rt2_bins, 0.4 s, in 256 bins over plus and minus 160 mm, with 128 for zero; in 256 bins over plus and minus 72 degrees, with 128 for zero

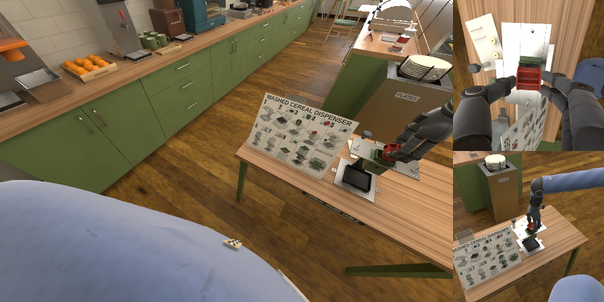R 777 -261 249, 13 0 -99, -99 -2 -13, 42, tips 0 -33 176, 15 32 178, -15 32 178. Base. Camera 117 38 686, 50 37 -78, 59 -81 -1

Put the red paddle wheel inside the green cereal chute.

0 128 129 121 128 135 128 210 128 128 128 128 128 128 128 128 128 128 128 128
